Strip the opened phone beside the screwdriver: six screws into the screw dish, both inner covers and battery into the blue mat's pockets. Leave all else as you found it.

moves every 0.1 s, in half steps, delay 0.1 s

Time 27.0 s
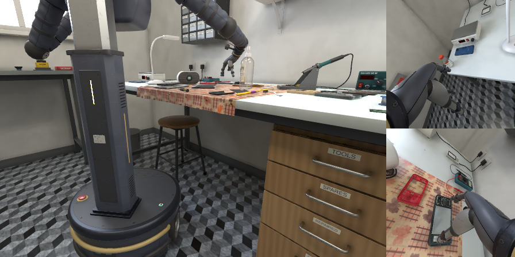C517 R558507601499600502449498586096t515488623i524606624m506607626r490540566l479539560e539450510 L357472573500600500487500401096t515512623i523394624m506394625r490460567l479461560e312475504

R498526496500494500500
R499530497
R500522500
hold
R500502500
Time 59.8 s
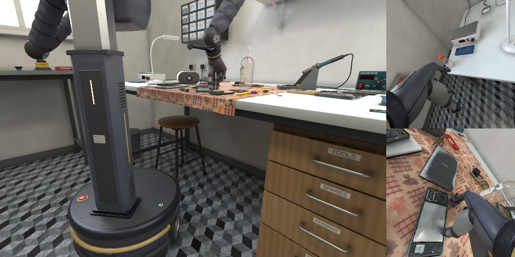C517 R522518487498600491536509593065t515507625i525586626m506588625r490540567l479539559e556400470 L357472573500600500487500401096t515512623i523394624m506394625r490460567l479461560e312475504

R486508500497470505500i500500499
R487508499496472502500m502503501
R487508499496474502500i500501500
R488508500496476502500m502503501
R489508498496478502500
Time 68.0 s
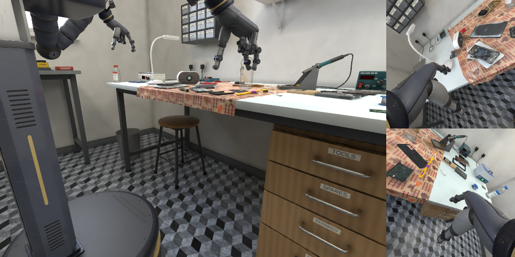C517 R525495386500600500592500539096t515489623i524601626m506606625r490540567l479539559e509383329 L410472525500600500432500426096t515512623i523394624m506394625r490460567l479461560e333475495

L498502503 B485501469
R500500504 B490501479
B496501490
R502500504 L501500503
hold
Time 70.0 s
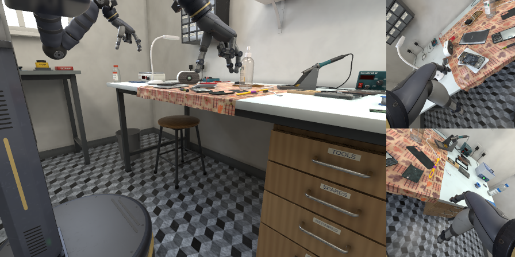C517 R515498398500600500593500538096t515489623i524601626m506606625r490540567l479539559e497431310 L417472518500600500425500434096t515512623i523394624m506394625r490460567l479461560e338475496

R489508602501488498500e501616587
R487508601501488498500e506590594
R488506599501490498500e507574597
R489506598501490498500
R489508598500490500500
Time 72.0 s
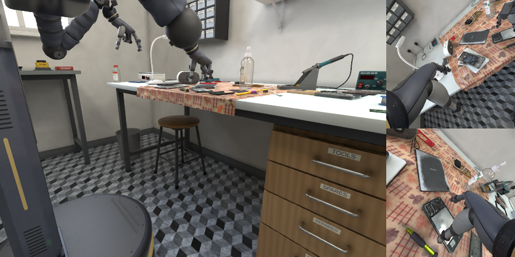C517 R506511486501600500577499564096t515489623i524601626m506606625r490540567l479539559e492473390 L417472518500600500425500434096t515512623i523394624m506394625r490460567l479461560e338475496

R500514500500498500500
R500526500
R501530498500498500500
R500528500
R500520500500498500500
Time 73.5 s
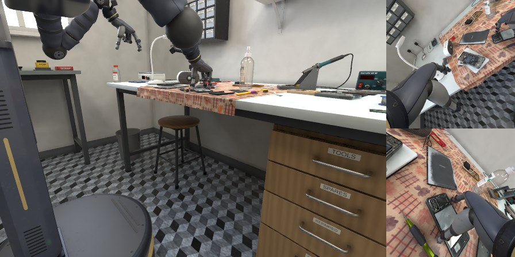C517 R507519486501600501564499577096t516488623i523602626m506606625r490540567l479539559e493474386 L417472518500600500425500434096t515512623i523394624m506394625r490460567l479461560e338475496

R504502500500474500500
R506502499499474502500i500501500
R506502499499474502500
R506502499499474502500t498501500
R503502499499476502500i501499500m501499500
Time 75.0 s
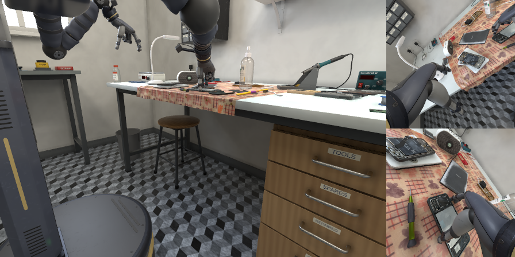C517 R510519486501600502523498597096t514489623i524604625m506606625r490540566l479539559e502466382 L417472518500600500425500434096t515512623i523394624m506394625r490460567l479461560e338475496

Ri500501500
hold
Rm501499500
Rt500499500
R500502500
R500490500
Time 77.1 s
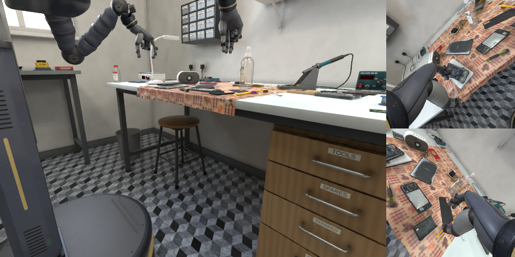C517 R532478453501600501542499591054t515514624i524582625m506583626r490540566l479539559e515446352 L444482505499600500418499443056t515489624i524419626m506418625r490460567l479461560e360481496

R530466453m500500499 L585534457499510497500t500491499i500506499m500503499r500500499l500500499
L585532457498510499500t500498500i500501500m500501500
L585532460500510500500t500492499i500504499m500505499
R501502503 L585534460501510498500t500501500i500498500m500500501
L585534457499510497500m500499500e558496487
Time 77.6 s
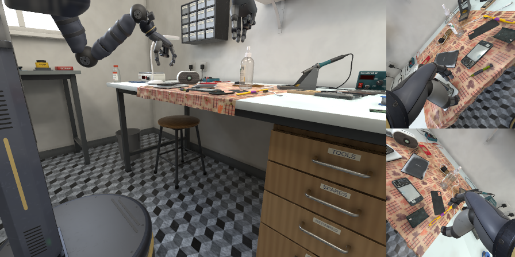C517 R538470442500600501548500588060t515509624i524584626m506584625r490540566l479539559e515441343 L468492493499600500413499451048t515484624i524422625m506421625r490460566l479461559e379484490

L581530459499510497500e555480511
L551518476500506500500m500499500e534480517
L516506494e511492509
hold
hold
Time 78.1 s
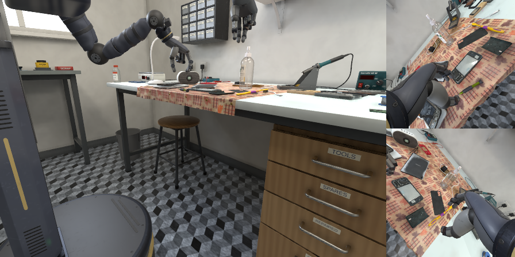C517 R539471442500600500548500588060t515509624i524584626m506584625r490540566l479539559e515441344 L485498485499600500409499458050t515485624i524421625m506420625r491460566l479461559e390481491

hold
hold
L500546500t500497500i500503500m500503500
L500586500t500488500i500511500m500512500
L498584499i500512500m500512500
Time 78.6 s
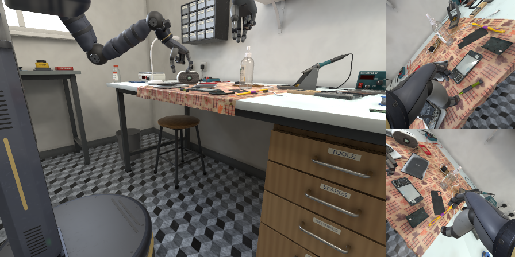C517 R539471442500600500548500588060t515509624i524584626m506584625r490540566l479539559e515441344 L485502485500600500410500457049t515485624i524421625m506421625r491460566l479461559e389482490

L500562500t500489500i500511500m500511500
L498542499t500496499i500502500m500503499
L500526500t502481494i499509497m500510496r500500498l500499498
L500518500t500499500i500501500m500501500r499500500l500500501
L500514500t501487496i499508498m499508498r500500499l500500499
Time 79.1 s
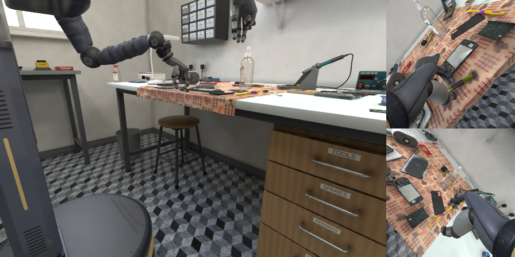C517 R539471442500600500548500588060t515509624i524584626m506584625r490540566l479539559e515441344 L484518485499600500410500457019t516469623i524435625m506435624r491460565l479461559e384485487

L500508500t502478490i498513496m499512495r500500497l500500498
Lt502477491m499513495r500500497l501500497
Lt501485495i499511497m500509497r500500497l501499497
Lt501491497i499508498m500506498r500500497l501499498
Lt500496498i500504499m500503499l501499498
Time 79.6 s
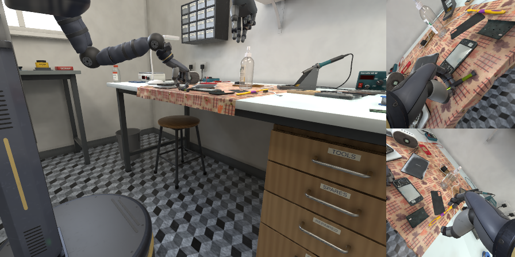C517 R539471442500600500548500588060t515509624i524584626m506584625r490540566l479539559e515441344 L485519485500600500410500457006t516461621i523440624m505441623r490460562l479461556e384485487

Lt500499500m500501500r500500497l500500498
Lt500498500l500500498
Lt500495499i499505500m500503500r500499497l500500498
Lt500494499i499504500l500499498
Lt500493498
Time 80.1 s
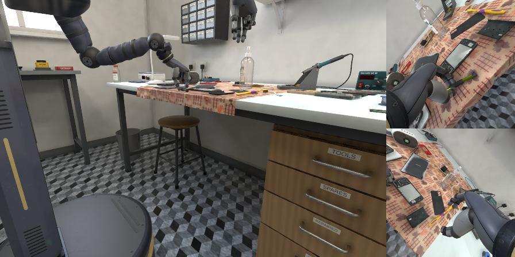C517 R539471442500600500548500588060t515509624i524584626m506584625r490540566l479539559e515441344 L485519485500600500410500457008t516463622i523440624m506441624r491460558l479460553e384485487

Lt500492498i499505499m500504499r499499499
Ll500499499
hold
L496500500r500498499
L496492500
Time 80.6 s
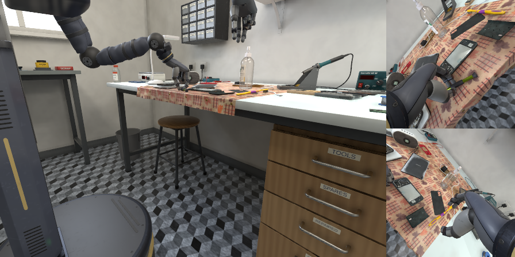C517 R538471442500600500548500588060t515509624i524584626m506584625r490540566l479539559e515441344 L485519485501600500410501457007t515463623i523441625m506442625r490458556l478458551e384485487

L499484502t501491497i500506498m500505498
L502476501t501495499i500504499m500503499
L501476498
L500480500
L500488500t500493498i499504499m500503499
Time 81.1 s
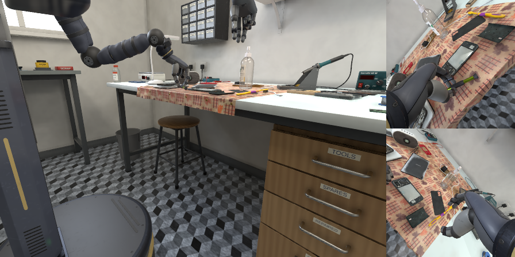C517 R539471442500600500548500588060t515509624i524584626m506584625r490540566l479539559e515441344 L485515485500600500410500457007t516464623i524442625m506442625r490457556l478458551e385485487

hold
L500498500
hold
hold
hold
L500488500
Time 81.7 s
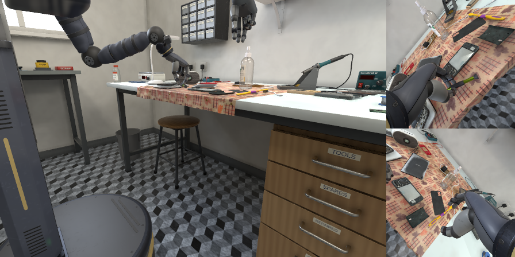C517 R539471442500600500548500588060t515509624i524584626m506584625r490540566l479539559e515441344 L485513485500600500410500457007t515464623i523442625m506442625r490457556l478458551e385484488

L500474500
L498464499
L500456500e510490514
L502434501e523482520
L502418504498500499500t502493498
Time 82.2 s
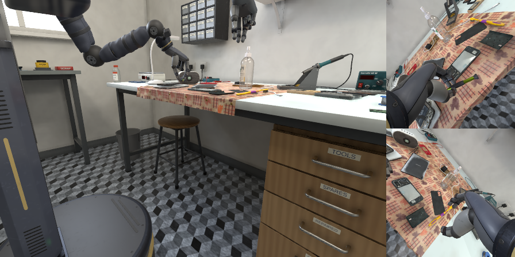C517 R539471442500600500548500588060t515509624i524584626m506584625r490540566l479539559e515441344 L485505485500600500410500457007t515464623i523442625m506442625r490457556l478458551e387483489

L503440507489498491500
L500474507480492483500
L498494506475490479500
L498496506475490477500t501492497i499505498m500503499
L498498506475490477500
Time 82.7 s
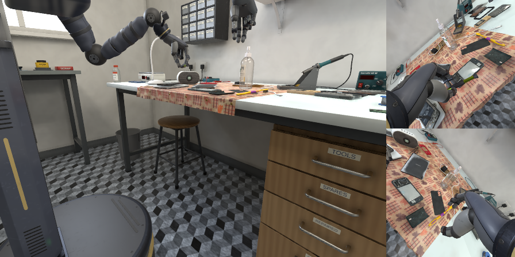C517 R539471442500600500548500588060t515509624i524584626m506584625r490540566l479539559e515441344 L485493486511599488412504453007t516464624i523442625m506442625r490457556l478458551e387482490

R495498504t500505500i500496500m500496500 L498498506475490477500
R469494530502500497500t500513500i500489500m500488500 L498498506475490477500
R442490558503500495500i500488500 L498500506475490477500
R428486570502500494500t500511500i500489500m500489500e510516566 L500500507472490477500
R427486572502500494500t500504499i499496499m500498499 L500500507474492478500
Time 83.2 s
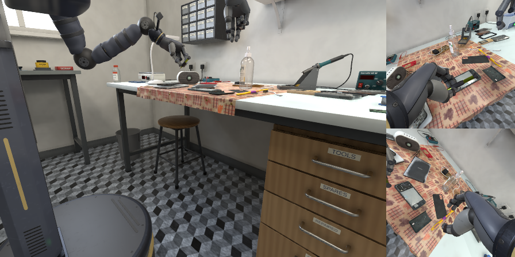C517 R532469449502600502548498588040t515519624i524575626m506574625r490540566l479539559e516443349 L486492486535588467419511443007t516464623i523442625m506442625r490457556l478458551e376487485

R428486570503500495500t501520495i499489497m500491497r500500498l500500498 L500500504475492477500
R428486568505500496500t500501500i500499500m500500501r500500501l500500501 L500500504475490477500
R428486568504500493500t501514497i499491499m500492499r500500499l500500499 L501500506475490477500
R427488569504500493500t499492503i500503502m500502502r500500501l500500501 L501500506475490477500
R428486570504500493500i500503501 L501502506475490477500
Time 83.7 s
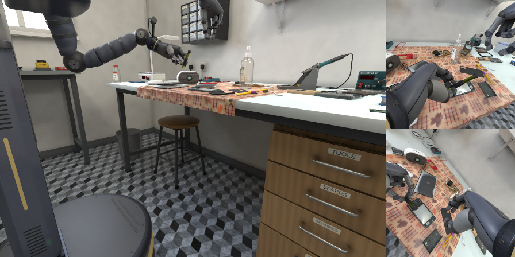C517 R512466468507600505547492588020t516531623i523566625m506567625r490540566l478539559e516448371 L487491488556567451427512433007t516464623i523442625m506442625r490457556l478458551e369490478

R428486570503500495500t499491502 L501502506474490478500
R428486568505500496500e477498587 L500502504474490478500
R433488564505500496500e475494579 L501502503475490477500
R459492538502500497500 L502502504475490477500
R488498511501500498500 L502500504475490477500
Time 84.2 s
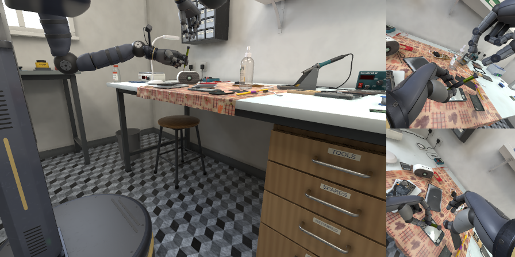C517 R493462488512599509547487587028t515525624i523569626m506568625r490540566l478539559e510449396 L488490489572540444436509424007t516464623i523442625m506442625r490457556l478458551e363492472

L504500500475490477500
L504502500475490479500
R500500500 L502502501479492481500
L500500500480494483500e488492530
L501502503484494485500
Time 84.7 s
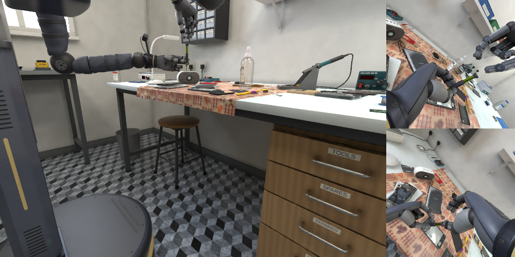C517 R491462489513599509547486587028t515525624i523569626m506568625r490540566l478539559e509449398 L489489489583510445444503417007t516464623i523442625m506442625r490457556l478458551e360491473

L502502504491494492500
L502500501497498498500e499498509
Le497498508
hold
R498502499501500498500
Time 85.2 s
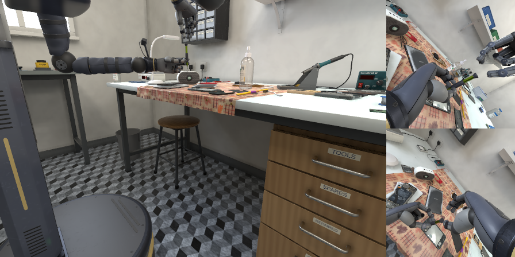C517 R491462489513599509547486587028t515525624i523569626m506568625r490540566l478539559e509449398 L490489490585500447447500415007t516464623i523442625m506442625r490457556l478458551e359490476

R495514492508500495500
R493528486513500491500
R494538487512500493500
R497540493508500495500
R500544500
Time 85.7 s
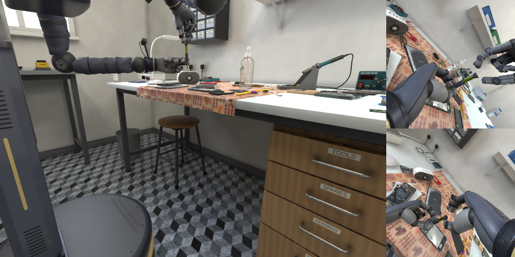C517 R490467487517597516546478586028t515525624i523569626m506568625r490540566l478539559e509453392 L490489490585500447447500415007t516464623i523442625m506442625r490457556l478458551e359490476

R500544504
R502540504
R503532502
R502526501
R500520500e500502496
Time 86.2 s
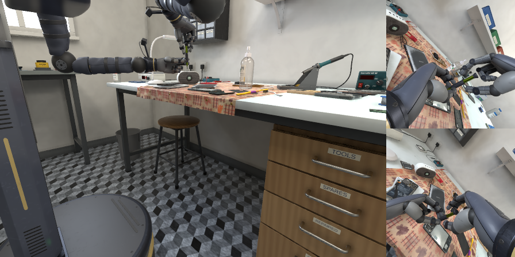C517 R491478488518597517546476586028t515525624i523569626m506568625r490540566l478539559e506459389 L490489490585500447447500415007t516464623i523442625m506442625r490457556l478458551e359490476

R500510500 Le500500500
hold
hold
R500500500
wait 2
Rt500505500i500495500m500495500
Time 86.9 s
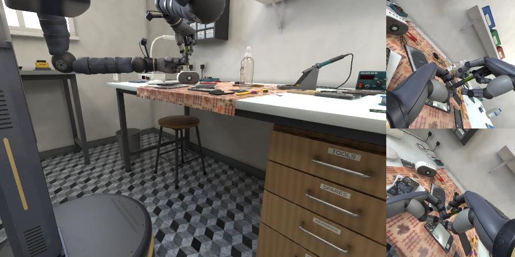C517 R491481488518597517546476586028t515525624i523569626m506568625r490540566l478539559e506459388 L490489490585500447447500415007t516464623i523442625m506442625r490457556l478458551e359490476

Ri500494500
Rt500505500i500494500m500494500
Rt500504500i500493500m500494500
Rt500504500i500494500m500494500
Rt500504500i500493500m500494500
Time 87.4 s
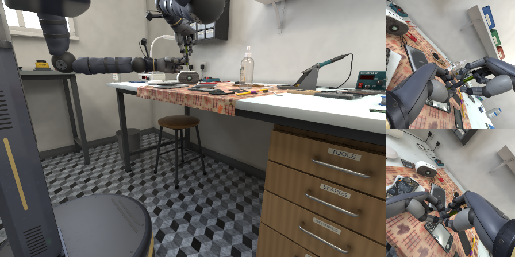C517 R491481488518597517546476586014t515531624i524560626m506561626r490540566l478539559e506459388 L490489490585500447447500415007t516464623i523442625m506442625r490457556l478458551e359490476

Rt500504500i500493500m500494500
Rt500504500i500493499m500494499
Rt500502499i500497499m500498499
Rt501507497i499498498m500498498r500500499l501500499
Rt501512496i499497498m500496497r500500497l501500497
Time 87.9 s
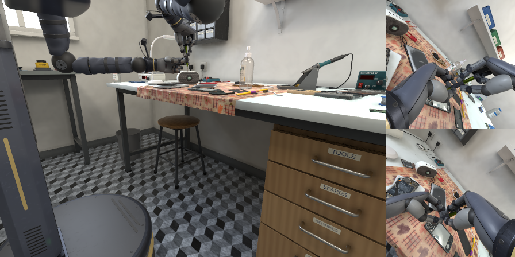C517 R491481488518597517546476586006t515533625i524553626m506556626r490540566l478539559e506459388 L490489490585500447447500415007t516464623i523442625m506442625r490457556l478458551e359490476

Rt501510497
Rt501507498i499497499m499496498r500500497
Rr500500497l501500498
Rl501501498
Rr500500497l500501498
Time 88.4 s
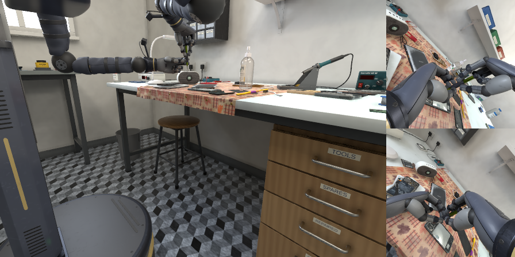C517 R491481488518597517546476586005t515535624i524554625m506556625r490540562l479539556e506459388 L490489490585500447447500415007t516464623i523442625m506442625r490457556l478458551e359490476

Rr500500497l500500498
Lt500494498i500503499
Rr500501498l500501498 Lt500498500i500501500m500501500
Lt500501500i500499500m500499500
Lt500502500i500498500m500498500
Rr499501499l500501499 Lt500503500i500497500m500496500
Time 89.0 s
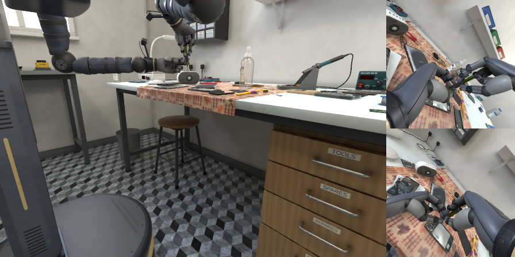C517 R491481488518597517546476586005t515535624i524554625m506556625r490541558l479541552e506459388 L490489490585500447447500415008t516465624i524441625m506442625r490457556l478458551e359490476

Lt500504500i500496500m500495500
Lt500511501i500489500m500488500r500502504l500502504
Rt500506498r500502499 Lt500510501i500490500l500501503
Lt500508501r500502507l501502506
Lt500504500i500497500r500500504l501501503
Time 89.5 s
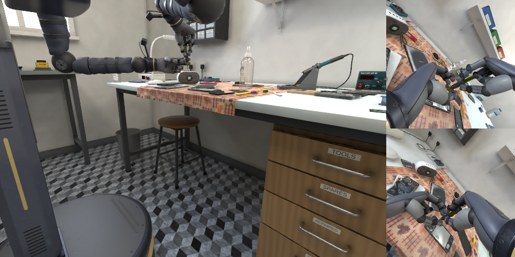C517 R491481488518597517546476586005t515535624i524554625m506556625r490542557l478542551e506459388 L490489490585500447447500415029t516474624i524431625m506430625r490459559l478460553e359490476

Lr500500502l500500502
Lr500500502l500500502
L497500501l500501503
L485500509r500500502
L472500518r500500502
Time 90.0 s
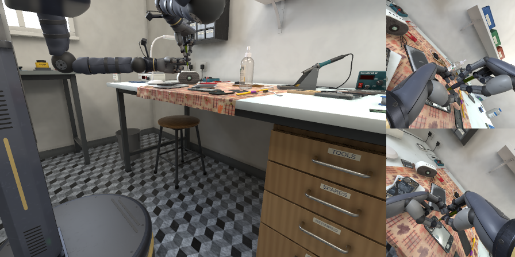C517 R491481488518597517546476586005t515535624i524554625m506556625r490543556l478542551e506459388 L489489490585500447447500415035t515478624i524428625m506428625r490459564l478461558e359490476

L465498521
L465498521r500501501
L465500521
Rt499506499 L462500523
L445498534
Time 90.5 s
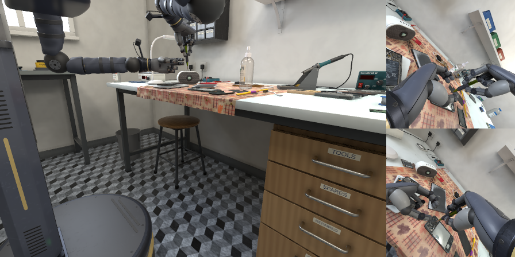C517 R491481488518597517546476586005t515535624i524554625m506556625r490543556l478542551e506459388 L481489496585500447447500415035t515478624i524428625m506428625r490460566l478461559e352490473

L429494544
L421492549
L420492551
L420492551
L420494551
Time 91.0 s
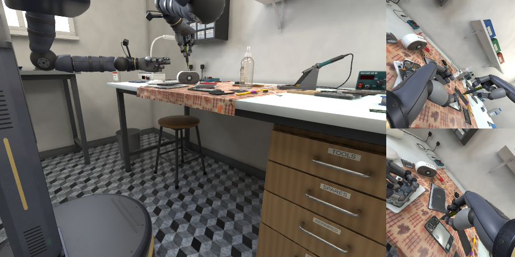C517 R491481488518597517546476586005t515535624i524554625m506556625r490543556l478542551e506459388 L461488507585500447447500415035t515478624i524428625m506428625r490460566l478461559e340487471

L418494550
L424494548e462480504
L453496529e475486505
Le493496500
hold
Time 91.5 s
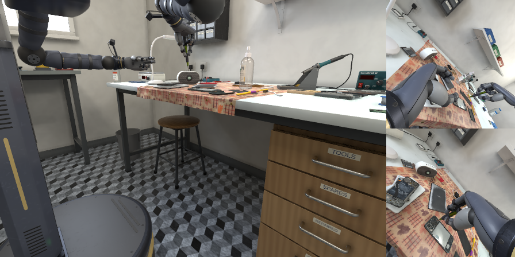C517 R491481488518597517546476586005t515535624i524554625m506556625r490543556l478542551e506459388 L442486520585500447447500415035t515478624i524428625m506428625r490460566l478461559e330483471

hold
Rt499507498
hold
R498500499500504500500
R494510498498516503500
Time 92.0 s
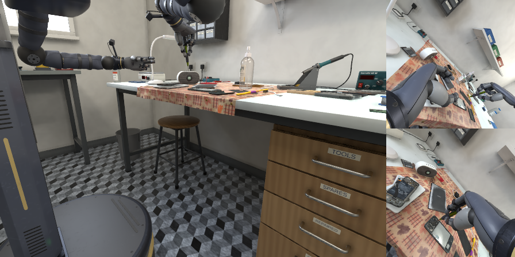C517 R491481488518597517546476586005t514535624i524554625m506556625r490543556l478542551e506459388 L442486520585500447447500415035t515478624i524428625m506428625r490460566l478461559e330483471

R488522497497528508500
R485528497497534508500
R485528497496536507500t500509497i499496499m500495499
R486528496496536507500
R487526494496536507500i499495499m500495498
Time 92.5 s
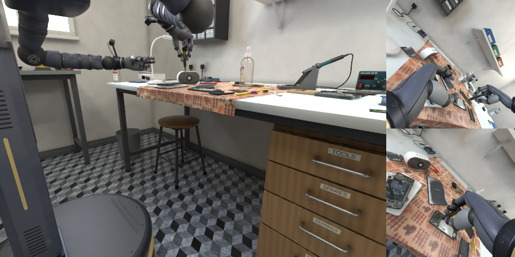C517 R488486487516598510567481572005t514535624i524554625m506556625r490543556l478542551e499464394 L442486520585500447447500415035t515478624i524428625m506428625r490460566l478461559e330483471

R486526496495536508500t500509497i499495498
R486526496495536508500m500494497e468514532
R488528497496536507500t500510497e468512527
R491530496497532505500e469514523
R494530498498520503500e477512509
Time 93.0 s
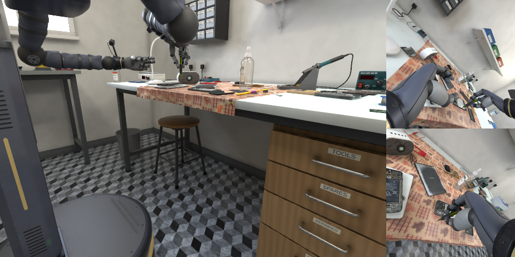C517 R484494486511599502589490545004t514535624i524553625m506556626r490543556l478542551e490469403 L442486520585500447447500415035t515478624i524428625m506428625r490460566l478461559e330483471

R497530498
R498524499
R501516498
R500512500
R500510500
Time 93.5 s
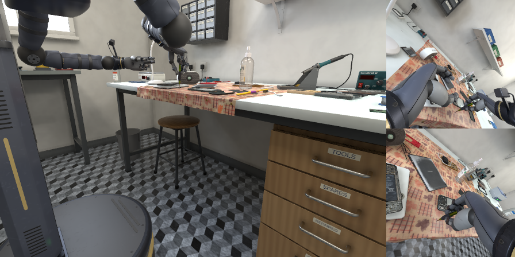C517 R483501485509600500593491537004t514535624i524553625m506556626r490543556l478542551e486472403 L442486520585500447447500415035t515478624i524428625m506428625r490460566l478461559e330483471

hold
hold
Rt501511496
Rt501512496m500494497
hold
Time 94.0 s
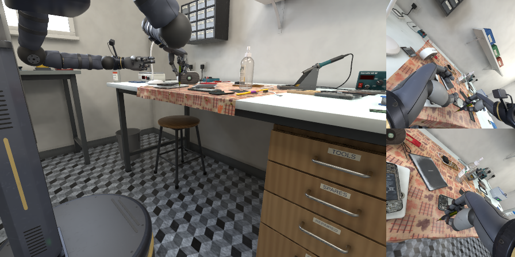C517 R483502485509600500593491537004t514536624i524553625m506556625r490543556l478542551e486472403 L442486520585500447447500415035t515478624i524428625m506428625r490460566l478461559e330483471

hold
R498504499504500500500t500509497m500495498
R498504499510500499500t500508498i499496499
R499504497512500500500t500507498i499497499m500496498
R499506497512500500500
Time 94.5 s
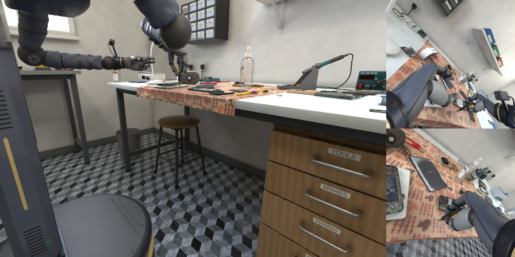C517 R483502485510599505593489536004t514536624i524554625m506556625r490543556l478542551e486473401 L442486520585500447447500415035t515478624i524428625m506428625r490460566l478461559e330483471

R499508497512500500500t500507498
R497508498510498499500m500496499r500500501l500499501
R499512497508500498500t500506498r500499501
R501514498
R502514501i500497499r500500501
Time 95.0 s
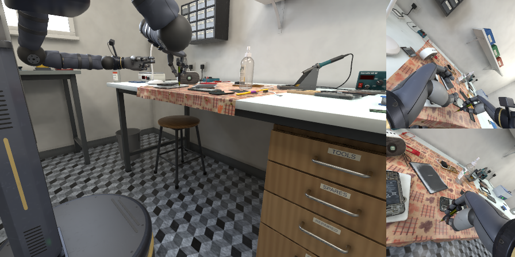C517 R482503485510599514592486535004t514536624i524554625m506556626r490542557l478541552e486475397 L442486520585500447447500415035t515478624i524428625m506428625r490460566l478461559e330483471

R500516500r500500501l501500501
R500516500t501506499
R500514500
R500514500
R500514500
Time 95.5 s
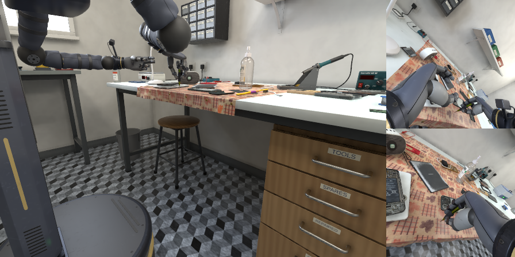C517 R482506485510599514592485535004t514536624i524553625m506556626r490542558l479541553e486476396 L442486520585500447447500415035t515478624i524428625m506428625r490460566l478461559e330483471

hold
R503508499
hold
hold
R500504500
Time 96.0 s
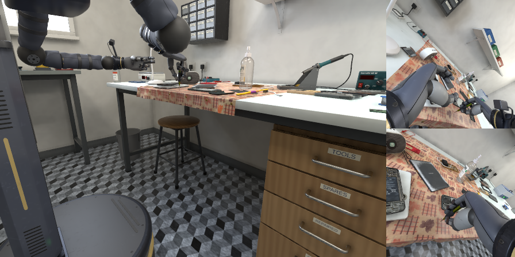C517 R482507485510599514592485535004t514536624i524553625m506556626r490542558l479541553e485476396 L442486520585500447447500415035t515478624i524428625m506428625r490460566l478461559e330483471

hold
hold
R500508500t502506498
R499510502
R499512502499500502500
R500514500
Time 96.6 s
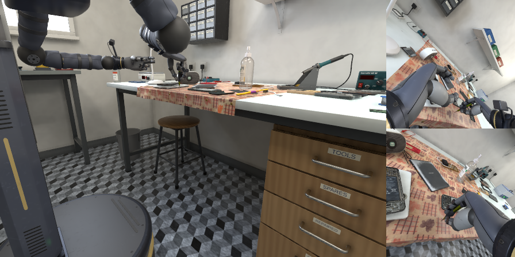C517 R482507485510599514592485535004t515536624i524554625m506556626r490542558l479541553e485476396 L442486520585500447447500415035t515478624i524428625m506428625r490460566l478461559e330483471

R500514500
R500516500e503498499
R500516500
R501516498
R501518498
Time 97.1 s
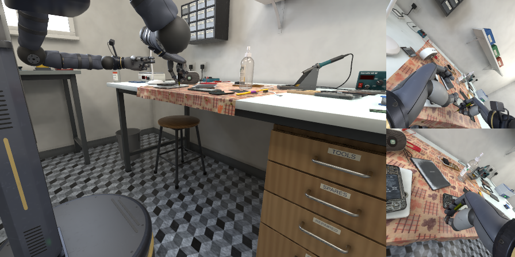C517 R482510485510599514593486535003t516536624i525554626m506555625r490542558l479541553e485476395 L442486520585500447447500415035t515478624i524428625m506428625r490460566l478461559e330483471

R501520498
hold
hold
Rt500504499
hold
